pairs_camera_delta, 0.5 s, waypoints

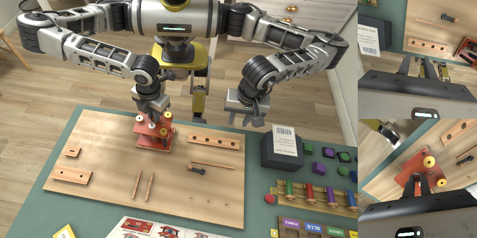R -83 -8 708, 0 55 84, 83 46 -31, 14. L 182 7 656, 0 54 84, -98 -16 10, 32. Base. Camera 742, 0 -54 -84

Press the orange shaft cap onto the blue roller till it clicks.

R: position x=+0 y=-2 z=-3 rotation rx=+0.7 ry=+0.0 rz=+0.1 grip=-14 | L: position x=-1 y=+1 z=-2 rotation rx=+0.2 ry=+0.1 rz=+0.2 | base forward=+0 left=+0 turn_left=+0.0
